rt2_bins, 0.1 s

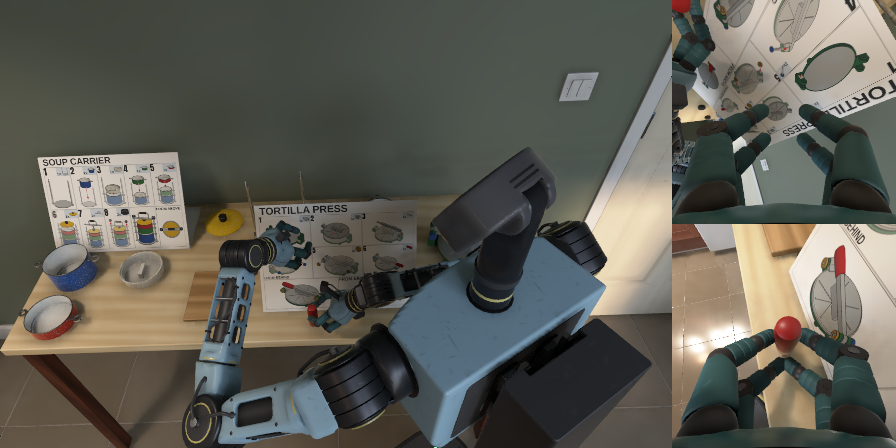R 434 113 47, 50 50 -71, 71 -71 0, 19, tips 18 -14 129, 19 21 131, -19 5 130, -19 -4 130. L 516 110 255, 38 -70 -60, 91 19 36, 30, tips 18 23 131, 19 -23 131, -19 -23 131, -19 23 131. Base. Camera -194 399 1080, 61 -35 -71, -52 -85 -4

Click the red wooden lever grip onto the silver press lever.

0 128 128 134 128 128 128 247 128 128 128 128 128 128 128 128 128 128 128 128 128 128 128 128 128 128 187 128 128 128 128 128 128 128 128 128 128 128 128 128 128 128
